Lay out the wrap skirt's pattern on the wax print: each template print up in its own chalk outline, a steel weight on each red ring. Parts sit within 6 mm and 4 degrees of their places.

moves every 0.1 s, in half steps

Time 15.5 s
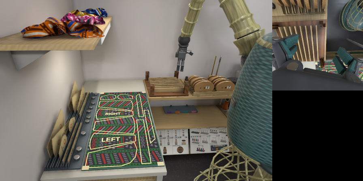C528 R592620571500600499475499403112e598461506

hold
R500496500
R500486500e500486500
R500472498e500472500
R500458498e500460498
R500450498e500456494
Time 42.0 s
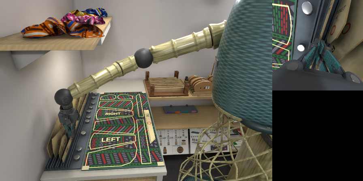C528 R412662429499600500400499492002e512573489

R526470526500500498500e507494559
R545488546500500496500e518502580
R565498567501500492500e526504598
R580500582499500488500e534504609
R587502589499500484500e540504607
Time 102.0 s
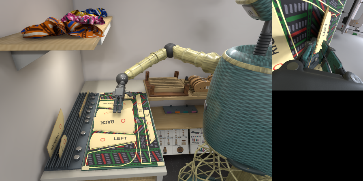C528 R473655471491561422494421439020e571586585

R500502502
R501510508
R501520516
R502532522
R502538524
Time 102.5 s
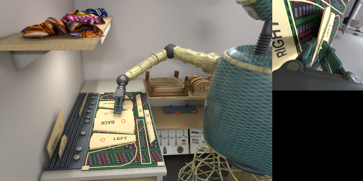C528 R474660475491561421494421439020e572588586

R504546522
R504548522e508526503
R504530532e517524507
R505510542
R505494542
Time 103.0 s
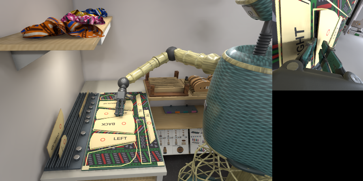C528 R475668484491561421494421439020e576594588

R503488536
R502480522
R501474512
R500478502502498500500
R496488496502494500492
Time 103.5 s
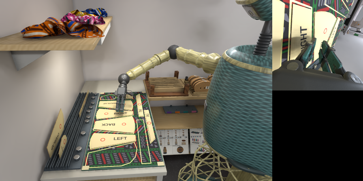C528 R475663489492562422495422438020e579591589

R484490479506486498500
R467486463512476499500
R450480442520464502500e392478439
R440478425526454502500
R434478419528448504500
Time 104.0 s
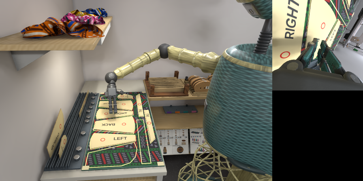C528 R463659475514573434516432428012e558586577

R432478417527446508500e368460387
R434478417527448512500e379464380
R435476413527446514500e388462371
R433476411525446518500e398460366
R435480411525446520500e412464365
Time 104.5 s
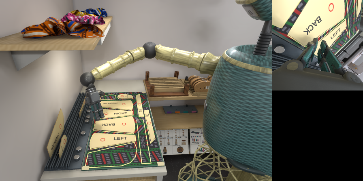C528 R445653453530588464559453434012e526576544

R436478415522446522500e426468368
R436480415520444524500e438476371
R438484415516444525500e449478378
R439488413514446527500e461482387
R438492417512446529500e468484393
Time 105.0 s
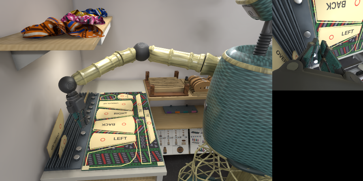C528 R430649433523597490590475463012e510570510

R440498417510446531500e475490404
R440502421506450529500e481502414
R438500425502456526500e484506421
R443500439500468520500e487508429
R450500452499480514500e491512437
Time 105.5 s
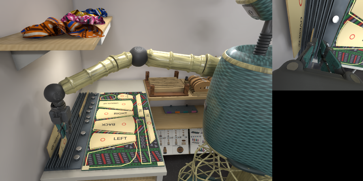C528 R412648411502600500600498505012e505570486

R464502473499490508500e495512458
R479502488e498510478
R490500497
R494500500
hold
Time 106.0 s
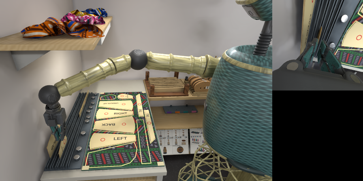C528 R408649409499600500600501508012e504573479

hold
R500500502
hold
R500500502
hold
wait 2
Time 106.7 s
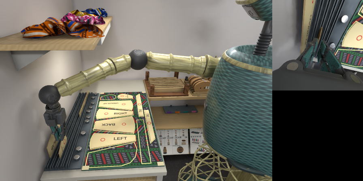C528 R408649409499600500600501508012e504573479

R500516498
R500532498
R500538498
R500530498
R500520498
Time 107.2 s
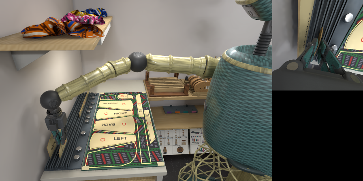C528 R408655409499600500600501508012e504576478

R500512498500500500488
hold
hold
hold
R500498500
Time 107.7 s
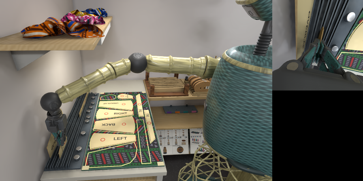C528 R408657408499600500600501508002e504577478

R500486500
R500472500
R502460504e503484512
R505456510
R510470529498502498500
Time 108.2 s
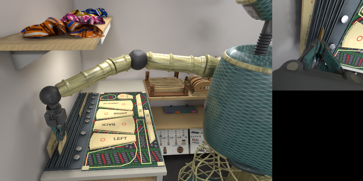C528 R408649410499600500600501508002e504573480

R516488549498506494500
R522498574501514490500
R527500592501522486500e512494573
R528500602499530482500e514504577
R526502608498536478500e516508573
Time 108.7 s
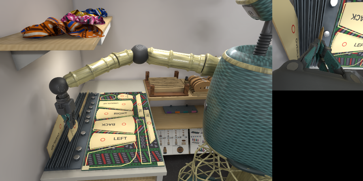C528 R415648433510599498599490488002e507570498

R526502610496538476500e517512571
R528504610494538477500e520514578
R527504614494538477500e526516580
R529504617492538477500e528516580
R531504619490538479500e533516587
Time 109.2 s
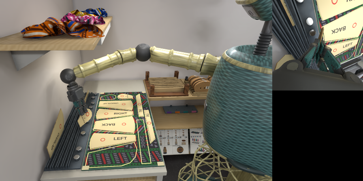C528 R422649463527595485585469456002e513573519

R533504619490536479500e539520587
R533506619487536481500e542520585
R535510619487538481500e547520586
R537512619485538483500e553526588
R539514621485538485500e557532589
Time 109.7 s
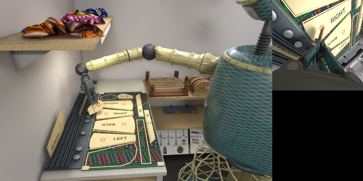C528 R432652496533587463559451436002e526579544

R541516620483536485500e562530583
R543518618483536487500e566530581
R539518617481536488500e570530576
R537520619481538490500e567532569
R527520618481538490500e558534555
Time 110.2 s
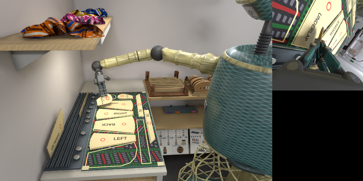C528 R442657528525575439529434431002e543587565

R521522616479536492500e555538544
R514520607480534494500e544536533
R509518597482532497500e536534525
R507514571486524497500e525528516
R504514546492518499500
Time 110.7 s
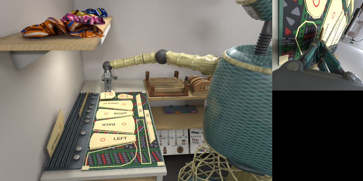C528 R445662553508563422507422438002e554596574

R502508520496510500500
R502500506
hold
hold
R498498496
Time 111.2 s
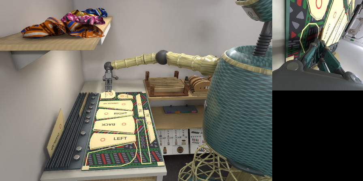C528 R445663555506562422505421438002e556598575

hold
hold
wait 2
R500504498
R500510498
R500510498
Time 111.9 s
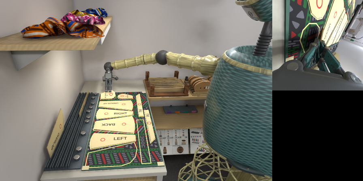C528 R445664555506562422505421438002e555598574

R500504498500500500514
hold
hold
R502500500
R502502502
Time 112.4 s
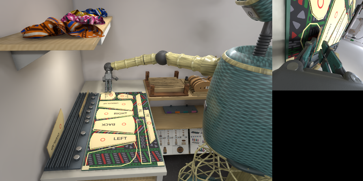C528 R445665555506562422505421439020e555598574

R499514510
R496524522
R497520536
R497506544
R497494544
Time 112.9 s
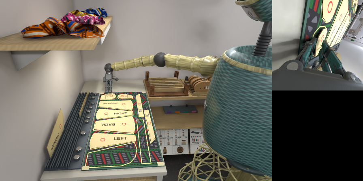C528 R444669561506561421505421439020e551602570

R497486536
R498478522502498500500
R499474512
R500480504502502500500
R498492496502504500492
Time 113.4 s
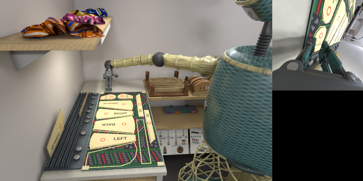C528 R444664568506562422505422438020e549600569

R493496487508512501500
R484494477514522499500
R479488464518534499500e558464549
R473488454524542498500e562458549
R470488450526548496500e551448538
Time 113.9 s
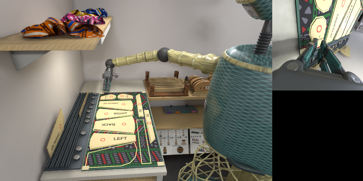C528 R439662561489573432489431428012e560592578

R468490447527550494500
R466484447527550492500
R468490445527550488500
R464488447525550486500e474430478
R462490445523550484500e457432463
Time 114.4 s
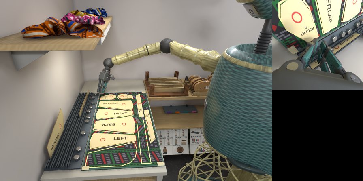C528 R430660547472588461449452429012e561574579

R462490445521550482500
R460488447520550479500
R460492447518550477500
R460494447516550475500e417456409
R460496445514548475500e415474403
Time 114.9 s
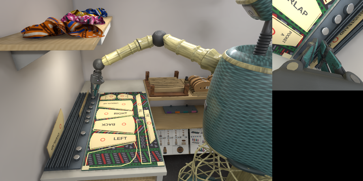C528 R420658533479597489414476455012e542558560

R458496445512548475500e416488397
R458498447508544475500e424506400
R460500451506538478500e431522408
R465500461503526484500
R470500470503516490500
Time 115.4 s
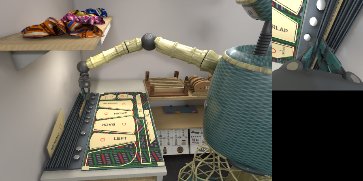C528 R409658521498600500401498489012e523561535

R479498482
R488498493500502500500
R496500500
hold
hold
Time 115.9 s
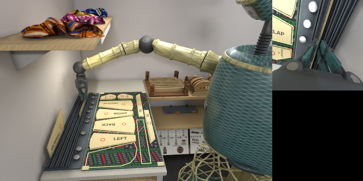C528 R406658518500600500400500492012e519563530

hold
R500498500
R500498502
R500500502
hold
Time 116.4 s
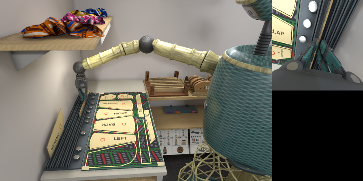C528 R406658519499600500400499492012e520563531

hold
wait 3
R498498496
hold
R500500496
hold
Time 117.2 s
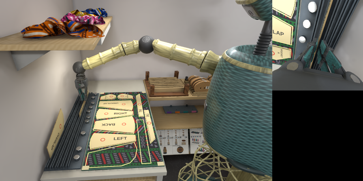C528 R405658518499600500400499492012e519563530

hold
R500518500
R500534498
R500536498
R500524500502500500488
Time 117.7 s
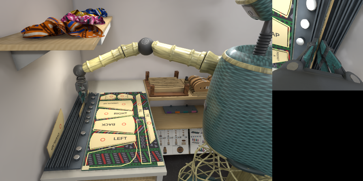C528 R405664518499600500400499492012e519566530

R502512498
hold
hold
R502500500
R500488500
R502474500500502498500
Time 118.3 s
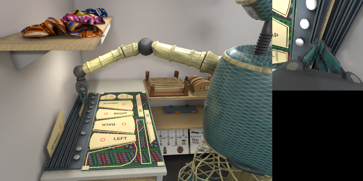C528 R405664518499600501400499492002e518566529

R504458496e508480507
R513454491
R530466480
R549486462500500496500
R573496441499500492500
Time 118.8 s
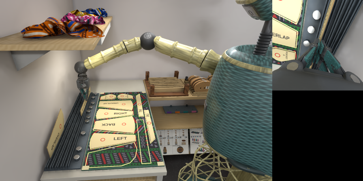C528 R412656513500600501400500493002e522556533

R588498429499500488500e525452518
R598498421501500484500e521458512
R601498420501500482500e512462501
R601498420500500480500e510464497
R601500420500500480500e507470492
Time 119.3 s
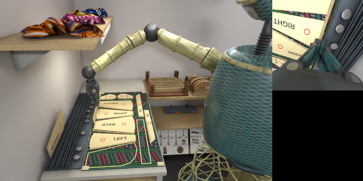C528 R437656493513599502401513493002e527544535

R601502418500500480500e503474488
R599500417500500480500e499474482
R599500417500500480500e496480480
R599504417500500480500e494486479
R599506415500500480500e490492475
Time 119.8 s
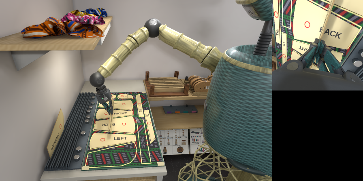C528 R464657471529596503405529493002e528537531

R599510417502500480500e488496473
R601514418502500480500e484500471
R601514418500500480500e481504466
R601516418500500480500e481506466
R601516418500500480500e477514462
